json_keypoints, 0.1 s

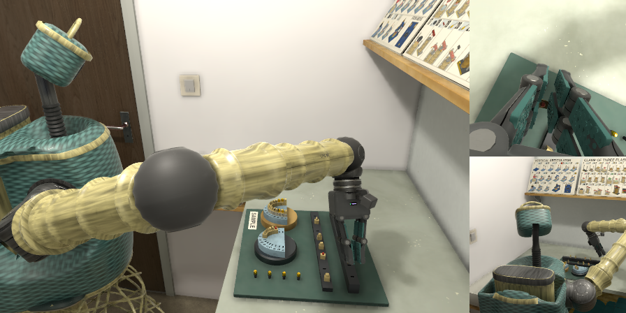R 806 -254 112, 3 -47 -88, -100 -6 0, 12. Base. Camera 555 -885 646, -2 91 -40, 100 0 -4
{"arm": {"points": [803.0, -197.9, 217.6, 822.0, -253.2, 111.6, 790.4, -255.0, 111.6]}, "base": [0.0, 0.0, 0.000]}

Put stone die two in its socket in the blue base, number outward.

{"arm": {"points": [766.2, -171.6, 235.3, 792.8, -222.2, 129.3, 773.8, -228.3, 129.3]}}
